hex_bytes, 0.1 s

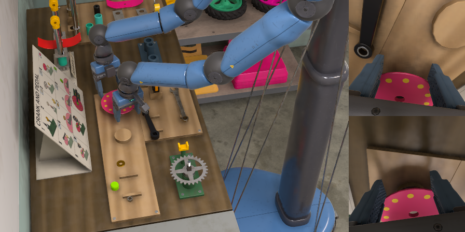R -245 1423 1556, 10 98 -17, 87 0 50, 68. L -177 1425 1438, -10 98 17, -87 0 -50, 68. Base. Camera 2295, -1 71 71, 100 1 0

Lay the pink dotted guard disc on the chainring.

74B81A7C181580082B46D88C7FD78281280481C466800800800
